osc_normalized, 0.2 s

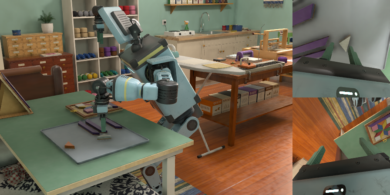R 293 -403 1196, 0 0 -100, 0 100 0, 110. L 426 430 877, 0 0 -100, 20 98 0, 46. Base. Camera 646 1889 1455, -28 -92 -28, -96 29 -1

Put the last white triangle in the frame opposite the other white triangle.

[0.000, 0.000, 0.000, 0.000, 0.000, 0.000, -1.00, 0.002, 0.040, -0.015, -0.005, 0.005, 0.077, 0.17, 0.000, 0.000, 0.000]
